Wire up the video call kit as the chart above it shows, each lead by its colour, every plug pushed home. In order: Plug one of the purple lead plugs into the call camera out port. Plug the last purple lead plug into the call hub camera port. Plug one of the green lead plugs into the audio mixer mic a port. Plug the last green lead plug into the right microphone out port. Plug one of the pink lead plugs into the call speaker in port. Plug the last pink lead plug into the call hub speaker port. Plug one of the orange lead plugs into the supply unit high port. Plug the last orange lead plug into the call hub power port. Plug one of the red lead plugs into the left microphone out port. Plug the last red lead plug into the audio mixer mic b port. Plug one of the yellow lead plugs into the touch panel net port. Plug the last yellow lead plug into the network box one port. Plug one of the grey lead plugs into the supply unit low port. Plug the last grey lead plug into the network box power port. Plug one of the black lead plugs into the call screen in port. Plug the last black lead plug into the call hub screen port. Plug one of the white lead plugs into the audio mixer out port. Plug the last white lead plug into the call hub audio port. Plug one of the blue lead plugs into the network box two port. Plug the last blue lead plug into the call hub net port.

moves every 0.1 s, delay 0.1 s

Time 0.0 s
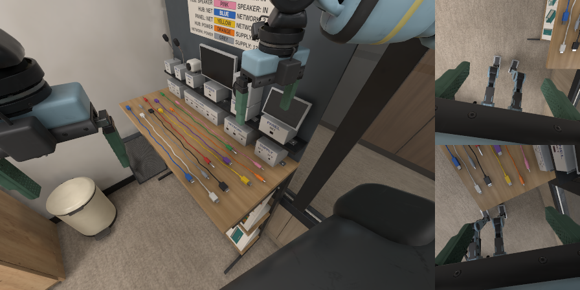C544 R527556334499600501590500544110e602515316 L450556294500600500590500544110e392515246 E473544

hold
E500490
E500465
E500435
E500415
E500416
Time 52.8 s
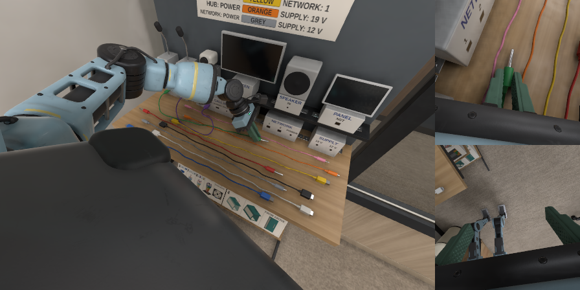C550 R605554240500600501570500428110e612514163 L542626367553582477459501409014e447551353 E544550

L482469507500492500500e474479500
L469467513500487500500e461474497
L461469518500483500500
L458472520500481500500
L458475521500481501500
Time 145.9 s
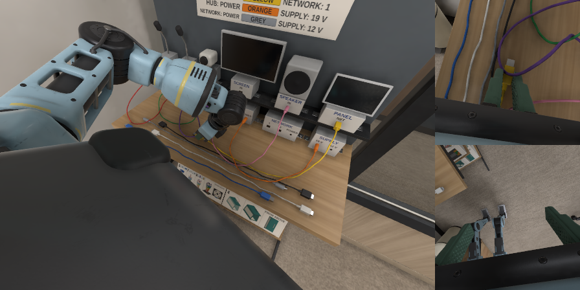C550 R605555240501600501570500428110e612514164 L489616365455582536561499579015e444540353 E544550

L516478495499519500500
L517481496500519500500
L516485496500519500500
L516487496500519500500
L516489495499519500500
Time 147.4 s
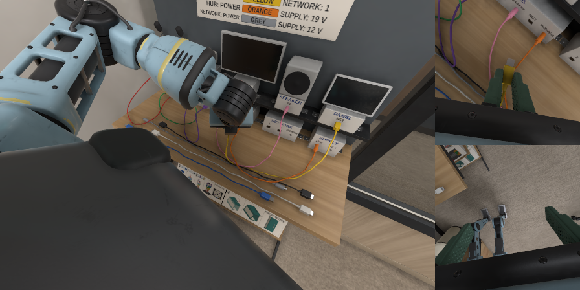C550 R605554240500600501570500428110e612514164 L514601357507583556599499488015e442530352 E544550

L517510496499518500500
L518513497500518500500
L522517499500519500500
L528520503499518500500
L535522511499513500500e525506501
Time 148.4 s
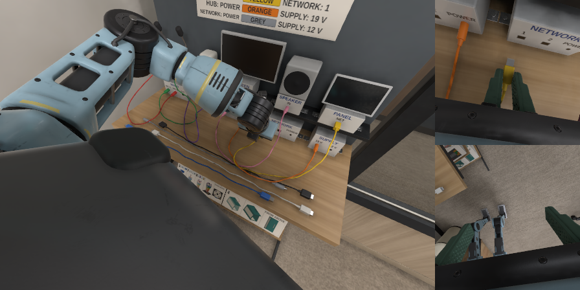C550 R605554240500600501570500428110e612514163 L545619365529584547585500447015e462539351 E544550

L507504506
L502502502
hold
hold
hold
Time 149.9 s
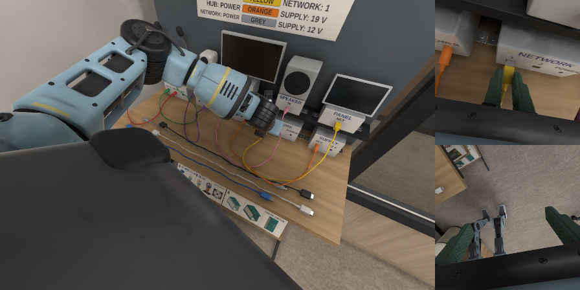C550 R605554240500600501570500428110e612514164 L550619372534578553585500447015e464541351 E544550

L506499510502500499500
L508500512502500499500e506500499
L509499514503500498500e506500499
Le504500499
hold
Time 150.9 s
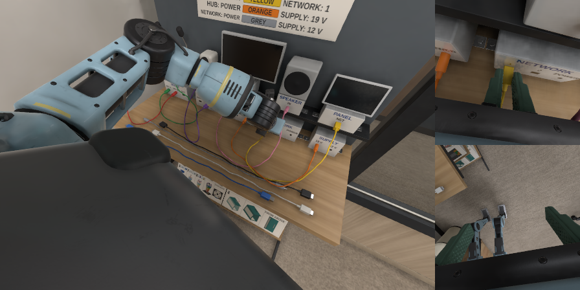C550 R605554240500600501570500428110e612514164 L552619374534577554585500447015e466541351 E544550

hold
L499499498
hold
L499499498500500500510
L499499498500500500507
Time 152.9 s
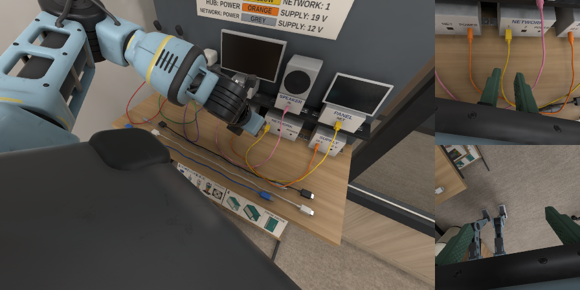C550 R605553240500600501570500428110e612513163 L532595349548578540564500423022e437527351 E544550

L511493483500519500500e498494498
L511498483500519500500
L510501483499519501500
L511502484499519501500
L510506484499519501500
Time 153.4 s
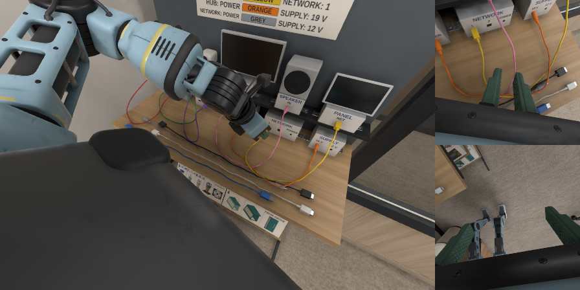C550 R605553240500600501570500428110e612514163 L538593339558579519531500405019e437525351 E544550

L510508483499518501500
L510509483500518500500
L510511483500519500500e510506502
L510513483500519501500e511508503
L510514483499519501500e515504502
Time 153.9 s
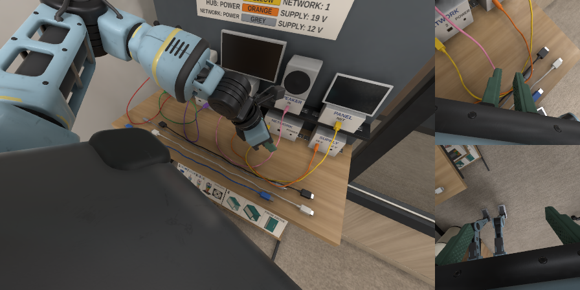C550 R605553240500600501570500428110e612514164 L543598331560580500500500400019e442527351 E544550

L511515483499519501500
L511516483500518501500e519508502
L510518482500519500500e518515502
L509519482500519500500e517517502
L509521484500518500500e519515501
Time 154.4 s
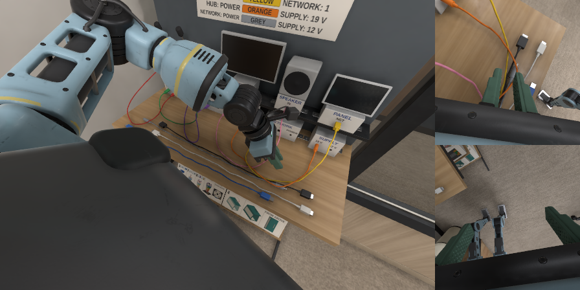C550 R605554240500600501570500428110e612514164 L548607321555581479466499406019e452533352 E544550

L509523485500517501500
L507521490501512500500
L503517494501506500500
L501508498500502500500
hold
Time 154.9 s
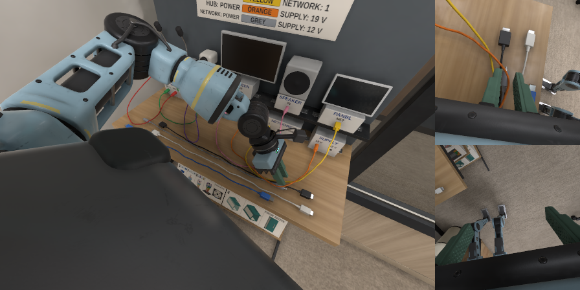C550 R605554240500600501570500428110e612514163 L552617316549581469447500415019e459539352 E544550

L500500500
hold
L501500499
L508501496501499500500
L516503493501498499500
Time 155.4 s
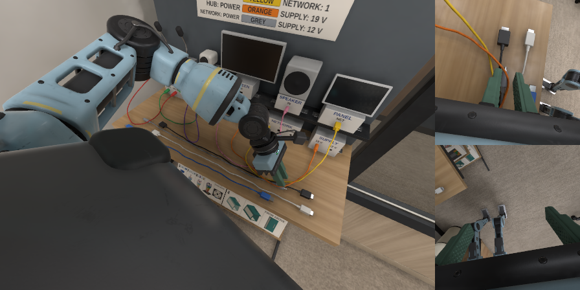C550 R605554240500600501570500428110e612514163 L552618315549581469447500415019e460539352 E544550

L520504490501497499500
L519506490501496500500
L514510493e521500495
L507515497
L497513501500499499500
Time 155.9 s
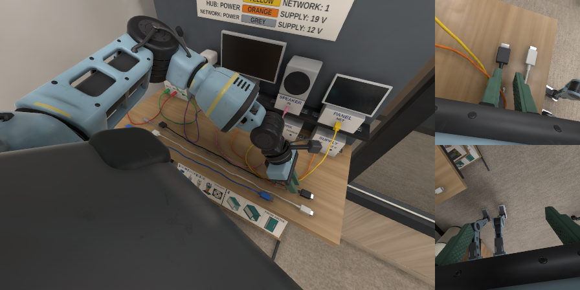C550 R605554240501600501570500428110e612514164 L561623311551582472451501413019e471540350 E544550

L490509505
L487504507500500500500
L487502507
L487501507
L488500506
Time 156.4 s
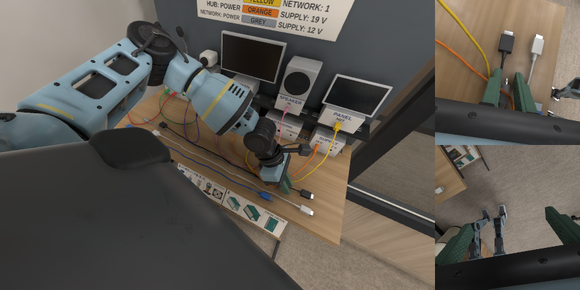C550 R605554240500600501570500428110e612514164 L556625314551581473451501413019e465542351 E544550

L490500505
L492501504
L495502502
L498504501
L500503500
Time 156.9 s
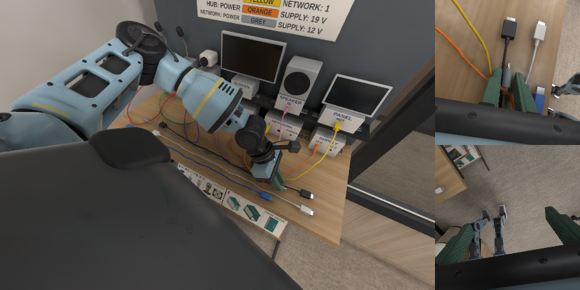C550 R605554240500600501570500428110e612514164 L552626316551581473451501413019e461542352 E544550

hold
L500502500500500500481
hold
hold
hold
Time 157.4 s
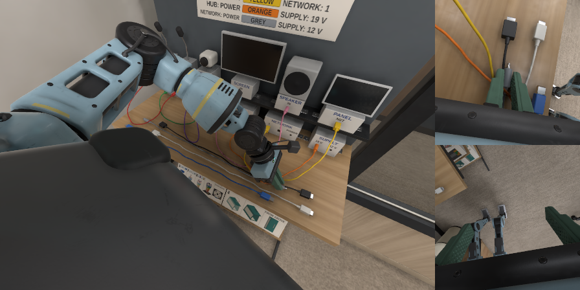C550 R605554240500600501570500428110e612514164 L552626316552581473451502413012e461542352 E544550

hold
hold
L500492500e500492500
L501480501500498500500
L505467502501492499500
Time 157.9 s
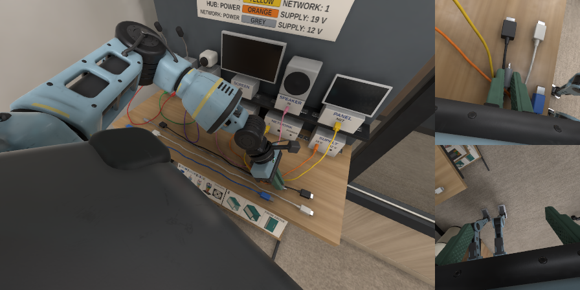C550 R605554240500600501570500428110e612514163 L552623316552581473451502413012e460539352 E544550

L508463503501486500500
L510467504500483501500
L510474504500482500500
L510478504500481500500
L509480503500481500500e507492498
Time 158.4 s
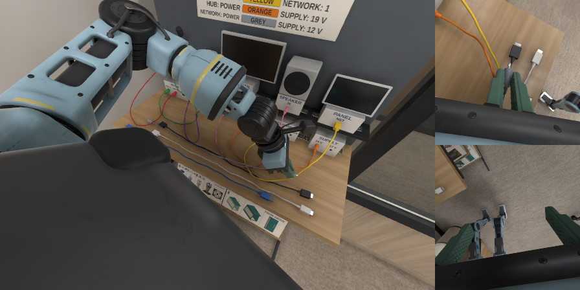C550 R605554240500600501570500428110e612514164 L556607318557581488477502403012e460532351 E544550

L509483504500482500500e511491497
L510484504500482499500e511494498
L510487504500481500500
L509488504500481500500
L509491503500482500500
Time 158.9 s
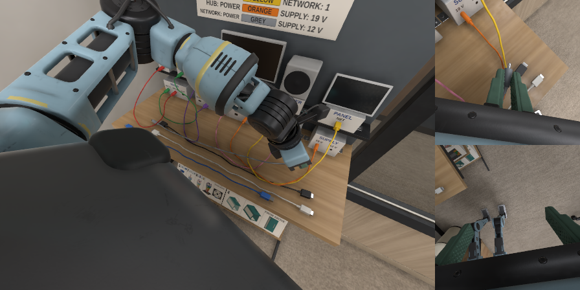C550 R605553240500600501570500428110e612514163 L561598320558581508511502401012e466529349 E544550

L510493504500482500500
L510496504500481500500
L509498503500482500500
L509500503500482500500e524498491
L509502504500482500500
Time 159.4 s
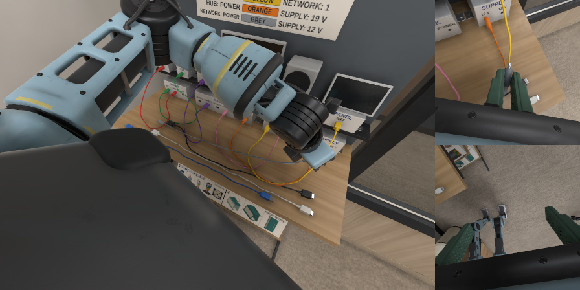C550 R605554240500600501570500428110e612514163 L566595321552581526544501410012e477528346 E544550

L509507504500482500500
L509512503500482500500
L511515504501482500500
L512519505501482500500
L516525507500482500500e530516484
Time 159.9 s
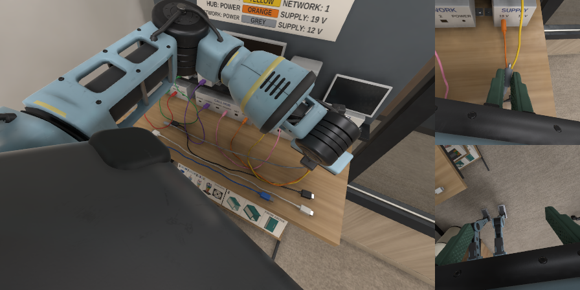C550 R605554240501600501570500428110e612514164 L572601324540581542571502430012e491534340 E544550

L522529511500483500500
L531527517500489500500
L538523521500495499500
L539520523e524519480
L536519522
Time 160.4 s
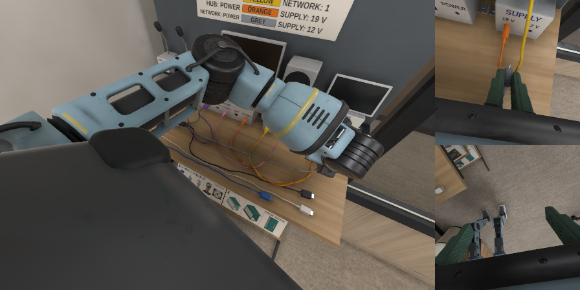C550 R605554240501600501570500428110e612514163 L587615332529582550585502447012e505545330 E544550

L527514518
L516510511
L507504505
hold
hold
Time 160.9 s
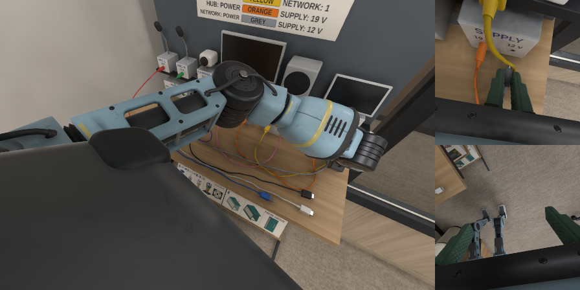C550 R605554240501600501570500428110e612514164 L597620338530581550585501447012e509550325 E544550

hold
L503499505499500500500
L506498509499499499500
L506499509
L505500507
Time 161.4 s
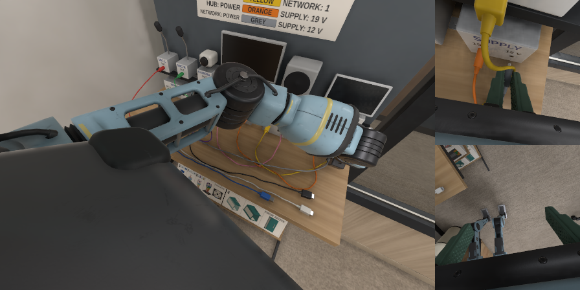C550 R605554240500600501570500428110e612514163 L599620341531581549585500447012e510551324 E544550

L505500507
L504500507
L503501505
hold
hold
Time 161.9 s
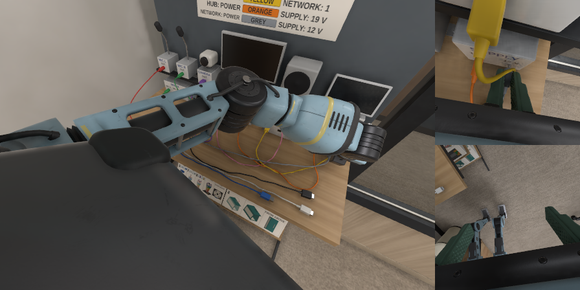C550 R605554240501600501570500428110e612514164 L600620343530582549585500447011e511552323 E544550

L503501506501501499500
L506501509
L507501512502500498500
L508500513
L507500511
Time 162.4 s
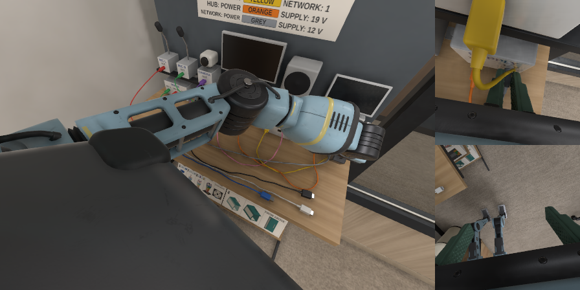C549 R605554240501600501570500428110e612514164 L601620345531581550585500447012e512553322 E544550

hold
hold
L503500504502501498500
L499500499500501499500
L499500498e499496503
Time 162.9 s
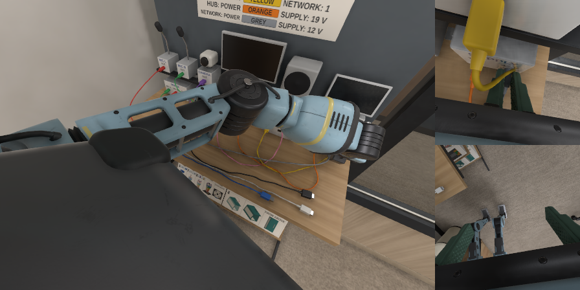C550 R605554240500600501570500428110e612514163 L601620344531581549585500447012e510552323 E544550

Le501496500
hold
hold
L499500498500500500510
L499500498500500500508
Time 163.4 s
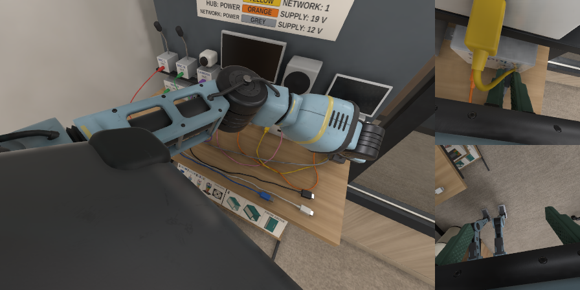C550 R605554240500600501570500428110e612514163 L601620344532581549585500447021e511551323 E544550

hold
hold
L500500500
L496495495
L489489489
L477484482
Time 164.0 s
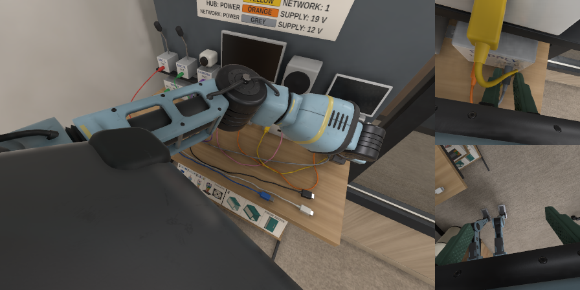C550 R605554240500600501570500428110e612514163 L599618342531581549585500447020e509549325 E544550

L466481477
L460479475e476476522
L458477477499499501500e476474519
L458471485500495501500
L460465494500492501500
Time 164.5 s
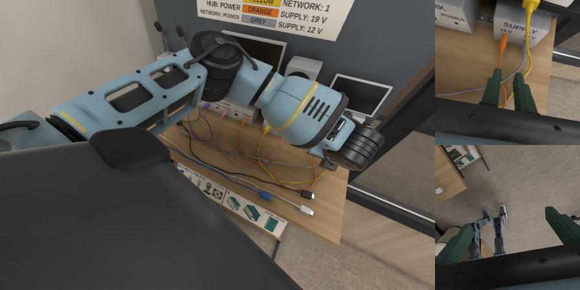C550 R605554240500600501570500428110e612514164 L580607331531581549585499447020e496537337 E544550

L462462503500488501500
L461463509499485501500e477475510
L459473513499483501500
L457483514500482500500
L455494515500481500500
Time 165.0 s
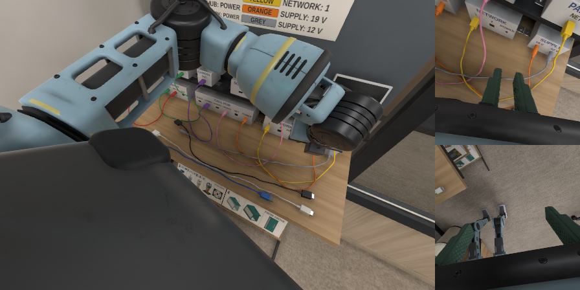C550 R605554240500600501570500428110e612514164 L556589335516582555596499473020e483527343 E544550

L455501516500480501500e477499510
L455506516500480501500e478501509
L455509515500481501500e476503509
L455512514500481500500e475507509
L456514514500481500500e475510508
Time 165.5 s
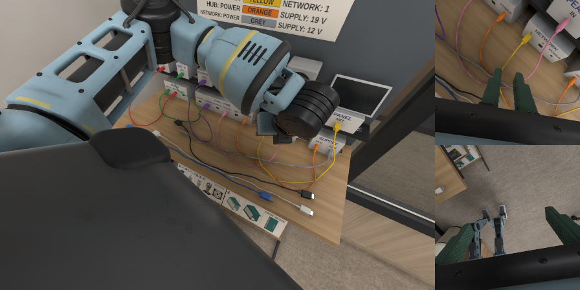C550 R605554240500600501570500428110e612514164 L535592343498582557600500505020e470529349 E544550

L456518515500481501500e473510508
L455522515500481501500
L455525514500481500500
L455525514500481500500
L456518514500481500500e469510503
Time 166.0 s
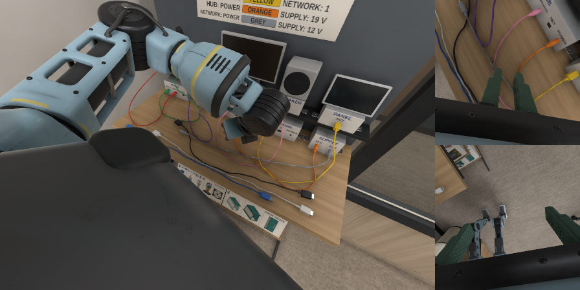C550 R605554240500600501570500428110e612514163 L508605352476582552591499542020e455536352 E544550

L456512514500481500500e468505501
L456506515500482500500
L455502515500482501500
L455503514500481501500
L456506514500481500500
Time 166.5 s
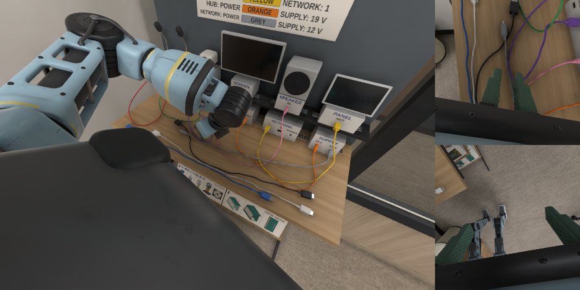C550 R605554240500600501570500428110e612514163 L487608359461582542573500568020e435539352 E544550

L459514514500483500500e471504494
L463521512500484500500e476507494
L476521508500489500500e488507497
L488518504500495500500e497505499
L497510501e501504500
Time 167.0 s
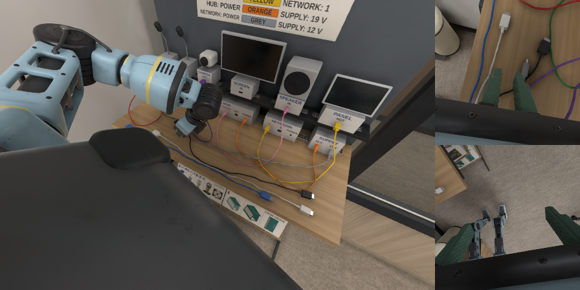C550 R605553240500600501570500428110e612514163 L469616365451582530552500585020e425541350 E544550

hold
hold
L500500500500500500500
L500499501
L501497505
L501494511500501500500
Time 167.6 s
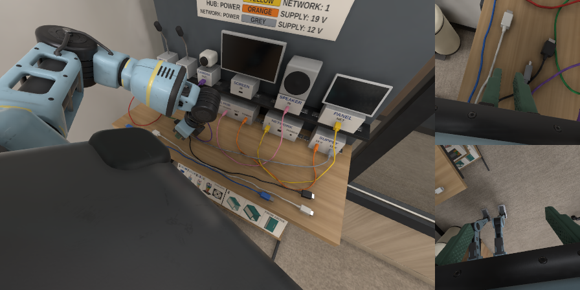C550 R605554240500600501570500428110e612514163 L469618366451582530552500586020e425542350 E544550

L502496520500503500500
L502499526500503500500
L502503522500502500500
L501505513500502500500
L501503506
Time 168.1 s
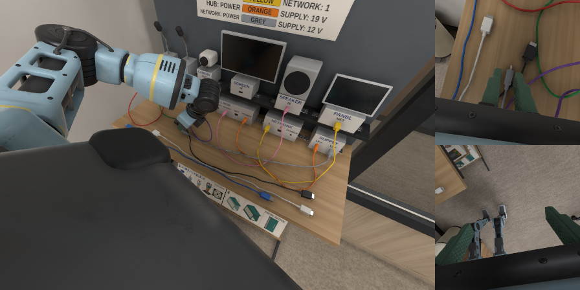C550 R605554240500600501570500428110e612514163 L470618377452582531555500583020e426542350 E544550

hold
hold
hold
L500509499501499499496
L500517499
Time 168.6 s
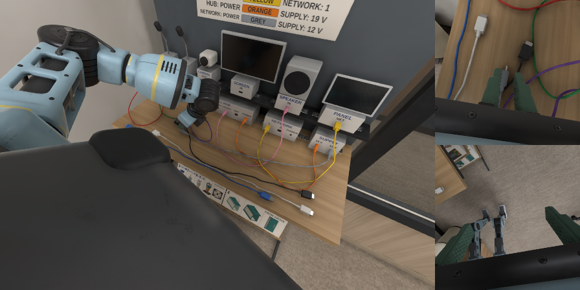C550 R605554240500600501570500428110e612514164 L470619377453582532555499583015e426543350 E544550

L500518499
L500515500
L499511500
L500507500
L500504500500499500500
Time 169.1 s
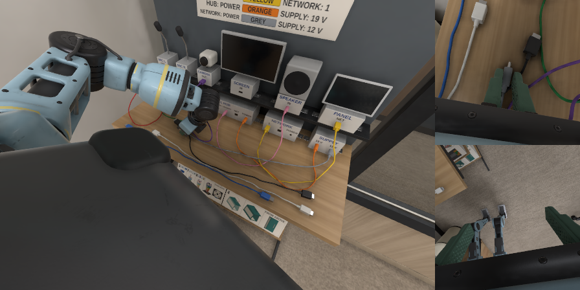C550 R605554240500600501570500428110e612514164 L470626377453582532555499584015e428545351 E544550

hold
hold
L500503500499501500485
hold
hold
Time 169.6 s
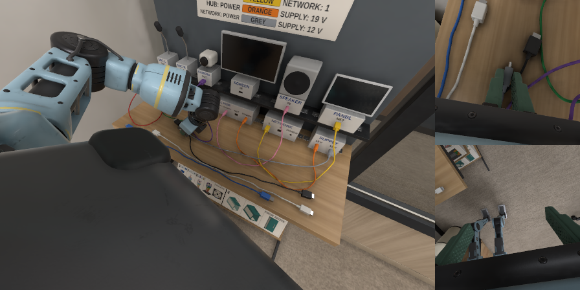C550 R605554240500600501570500428110e612514164 L470626377453582532555498584012e428546351 E544550

hold
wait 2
L500492499500500500500e499493500
L503479499501501500500
L510464497501504499500
L518456492500508500500
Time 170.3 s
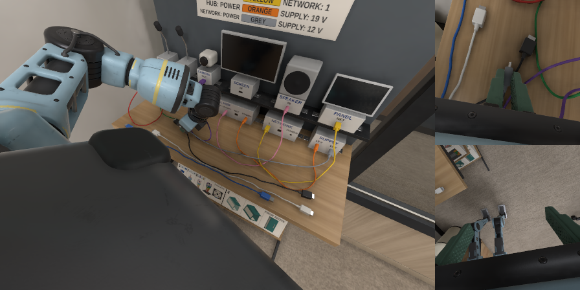C550 R605554240500600501570500428110e612514163 L472618376454582534557497582012e427542350 E544550

L526456488500512501500
L532462485500515501500
L536476483500517500500e520485504
L538489482499518500500
L539500481499518500500
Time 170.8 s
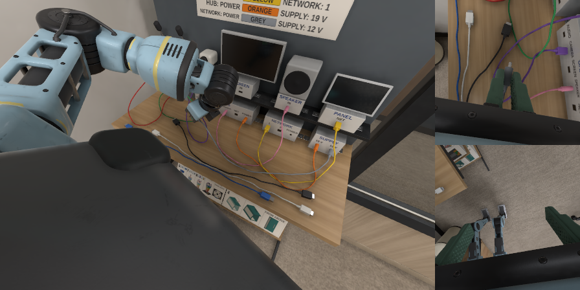C550 R605553240500600501570500428110e612514163 L491600367467582547580498560012e435534352 E544550

L540506481500518500500
L540507481500519500500
L540502481500519500500
L540495481499518500500e530492499
L540487481499518500500
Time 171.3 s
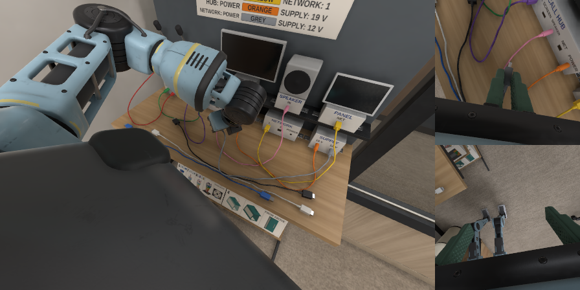C550 R605554240500600501570500428110e612514164 L510602357482582555594499533012e451534352 E544550

L540481481500519500500
L539480481500519500500
L540478482500519499500e524487495
L540481481500518500500e524487494
L540487481500518500500e525489493
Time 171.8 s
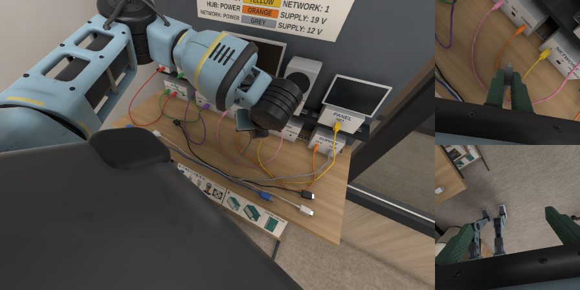C550 R605554240500600501570500428110e612514164 L534591345504582557600499495012e465528350 E544550

L540492481499519500500
L540500482499519500500
L539509482500518500500
L538522482500518499500
L537532484500518499500e523516494
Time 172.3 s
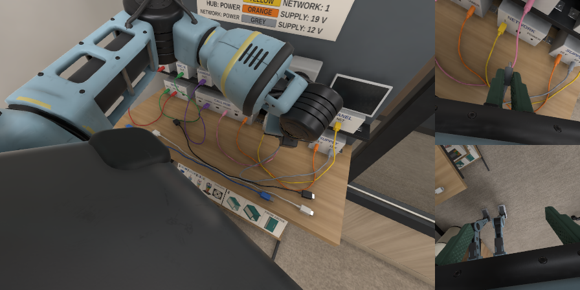C550 R605554240501600501570500428110e612514164 L553594336521582553594499465012e478530346 E544550

L533540492500516500500e521520494
L528542502500513500500e515523496
L518537521500508499500e502522501
L509530538500504499500e493517504
L504524546e490513505
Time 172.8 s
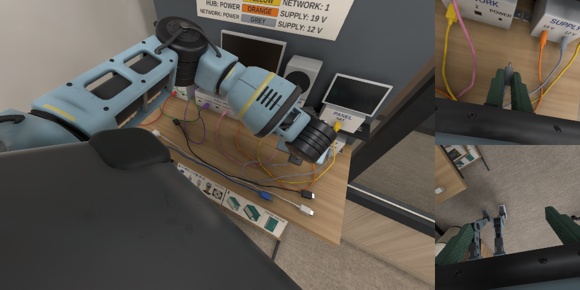C550 R605554240501600501570500428110e612514164 L566615344531582548585499447012e484540344 E544550

L503522544
L502517533
L502509520
L500504509
hold
